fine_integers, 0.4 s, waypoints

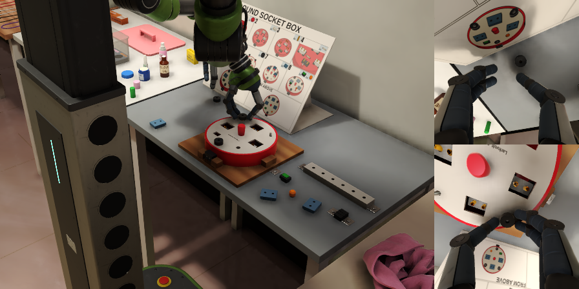R 412 56 72, 0 1 -100, -47 88 1, 25, tips 0 -21 144, 12 21 146, -12 21 146. L 486 296 67, 4 6 -100, -48 -87 -7, 32, tips 0 25 145, 12 -24 147, -12 -24 146. Base. Camera -493 -922 836, 53 65 -55, 77 -63 1
41247,5622,7242,7612,-30474,-87,2502,0,-2091,14442,1152,2123,14583,-1151,2119,14608,48569,29623,6692,-29797,7722,-344,3185,0,2509,14531,1152,-2387,14701,-1151,-2384,14632,0,0,0

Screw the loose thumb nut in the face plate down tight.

41218,5544,7145,13829,-28191,-2,1834,0,-1959,14547,1151,1582,14682,-1152,1511,14699,48585,29616,6694,-29793,7721,-343,3211,0,2535,14537,1152,-2320,14687,-1152,-2394,14627,0,0,0
